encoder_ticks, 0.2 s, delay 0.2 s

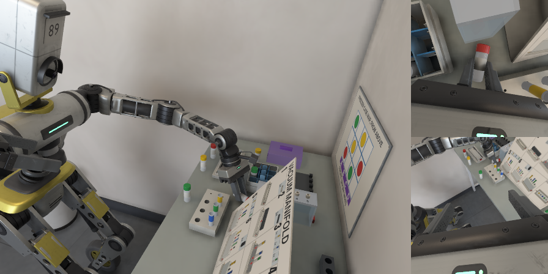R joints 73 71 -15 114 -54 92 -12, 334 -235 366, 35 72 -60, 92 -38 7, 110. L joints 78 23 -74 52 -107 67 2, 672 167 23, 38 -18 -90, -43 -90 0, 22. Torso joints 309. Base. Camera 760 -525 658, -27 82 -51, 94 33 3
2880,2858,1874,3347,1432,3092,1915,110,2932,2306,1210,2635,833,2806,2071,22,309,0,0,2048

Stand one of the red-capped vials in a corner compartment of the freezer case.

2880,2858,1874,3347,1432,3092,1915,110,2949,2453,1207,2936,793,2890,2307,17,309,0,0,2048
